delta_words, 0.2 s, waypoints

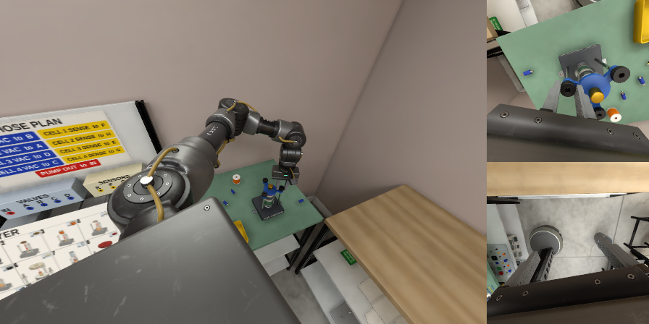R 571 314 -270, 0 100 0, 56 0 -83, 110. L 182 601 509, 0 100 0, -99 0 12, 27. Head 56 41. Camera 1634, 0 65 76, 100 0 0

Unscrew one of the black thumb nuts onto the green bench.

R near 1 tipaway 0 L right 1 up 2 near 1 ccw 32 close 26
